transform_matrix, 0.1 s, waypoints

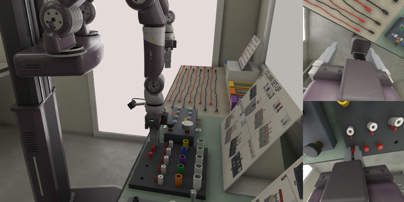R 350 -250 811, 0 0 -100, -28 -96 0, 11. L 444 219 984, 0 0 -100, 0 -100 0, 94. Base. Camera 294 -1039 1297, 5 92 -38, 100 -6 -1
right matrix: 0.959 -0.282 0.003 0.350 -0.282 -0.959 -0.001 -0.250 0.003 0.000 -1.000 0.811; gripper: 0.011
left matrix: 1.000 0.000 -0.002 0.444 0.000 -1.000 0.000 0.219 -0.002 0.000 -1.000 0.984; gripper: 0.094
base: 0.000 0.000 0.000

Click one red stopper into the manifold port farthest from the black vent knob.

right matrix: 0.958 -0.288 0.004 0.361 -0.288 -0.958 -0.002 -0.231 0.004 0.001 -1.000 0.858; gripper: 0.000
left matrix: 1.000 0.000 -0.001 0.444 0.000 -1.000 0.000 0.219 -0.001 0.000 -1.000 0.983
base: -0.001 0.000 0.000
